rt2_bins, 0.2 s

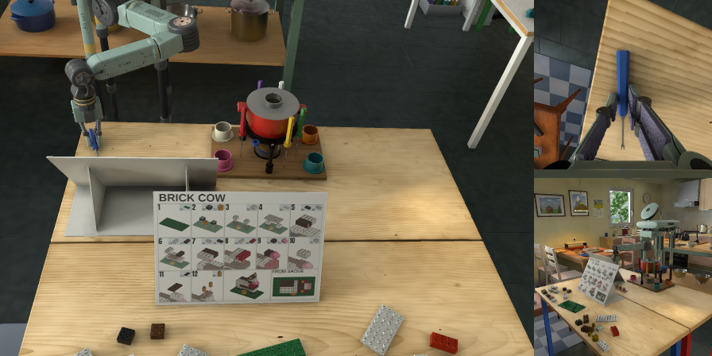R 692 -30 20, 8 3 -100, -31 95 0, 16. Base. Camera 1950 341 1139, -69 12 -71, 8 99 9

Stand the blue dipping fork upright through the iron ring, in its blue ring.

0 128 129 131 128 128 133 255 128 128 128
